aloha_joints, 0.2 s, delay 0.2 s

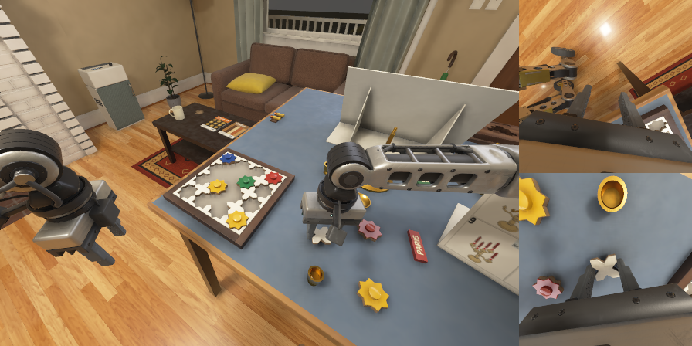R joints 75 57 -91 126 75 -84 82, 339 -201 25, 0 0 -100, 22 98 0, 40. L joints 75 61 -78 124 -97 93 150, 360 229 83, 0 0 -100, 100 -4 0, 50. Torso joints 362. Base. Camera 122 -15 442, 73 -13 -67, -18 -98 0
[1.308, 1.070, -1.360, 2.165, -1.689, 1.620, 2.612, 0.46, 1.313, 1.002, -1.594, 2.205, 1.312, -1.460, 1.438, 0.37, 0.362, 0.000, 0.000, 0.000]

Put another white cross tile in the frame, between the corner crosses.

[1.307, 1.070, -1.361, 2.164, -1.690, 1.619, 2.611, 0.46, 1.438, 0.844, -1.516, 2.111, 1.475, -1.576, 1.425, 0.28, 0.363, 0.000, 0.000, 0.000]
